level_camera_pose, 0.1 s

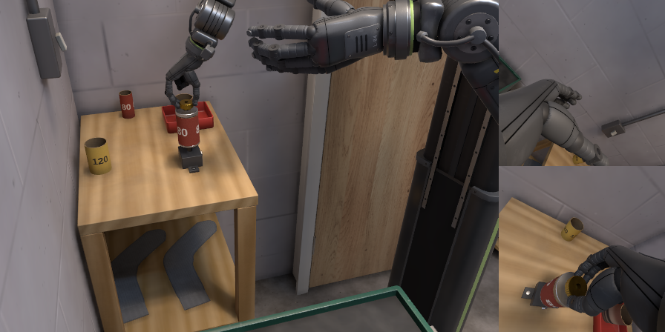R -142 454 978, 14 99 -2, -98 15 13, 25, tips 12 21 104, 20 59 105, 5 58 105, -9 35 47, -18 35 43. L 44 149 561, -67 -2 74, 72 -28 64, 81, tips 13 10 103, 18 -89 104, 3 -89 105, -11 -90 102, -24 -88 86. Base. Camera 1474, 0 54 84, 100 0 0
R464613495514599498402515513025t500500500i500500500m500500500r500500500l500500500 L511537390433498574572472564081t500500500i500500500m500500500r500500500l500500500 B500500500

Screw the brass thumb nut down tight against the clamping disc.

R464613494512599493414514550010t504517495i499490497m500491497
